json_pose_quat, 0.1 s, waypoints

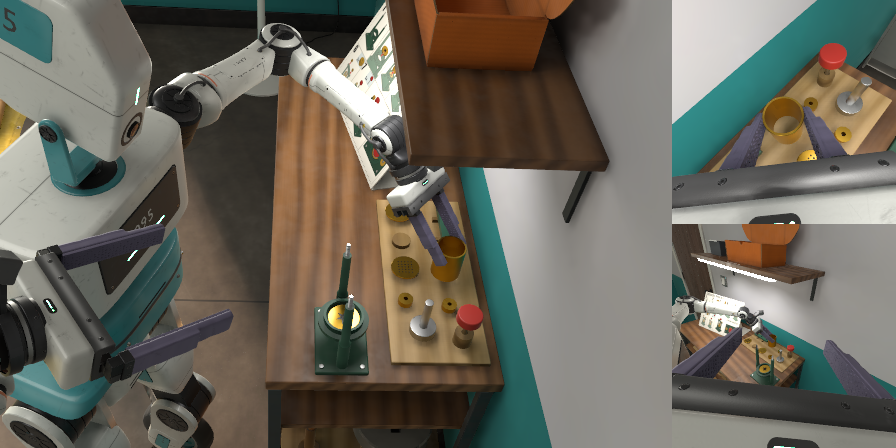R 330 -169 535, 46 85 -27, 87 -49 -7, 128. L 558 391 104, 63 -20 -75, -31 -95 0, 58. Base. Camera 624 -578 1154, -21 65 -73, 93 37 7
{"right": {"position": [0.330, -0.169, 0.535], "rotation": [0.328, -0.698, -0.384, -0.508], "gripper": 0.128}, "left": {"position": [0.558, 0.391, 0.104], "rotation": [0.053, 0.923, -0.145, 0.352], "gripper": 0.058}, "base": [0.000, 0.000, 0.000]}

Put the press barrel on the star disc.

{"right": {"position": [0.330, -0.170, 0.534]}, "left": {"position": [0.541, 0.352, 0.134], "rotation": [0.067, 0.917, -0.181, 0.350], "gripper": 0.048}}
